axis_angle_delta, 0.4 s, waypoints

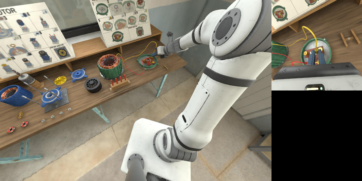R 604 212 880, 36 64 -68, 64 -70 -32, 10. Camera -10 170 1316, 51 16 -84, 29 -96 0

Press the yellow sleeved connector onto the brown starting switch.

position: -3.2 -1.7 -0.6; rotation: -0.63 -0.71 0.32 19.8; gripper: 0.0
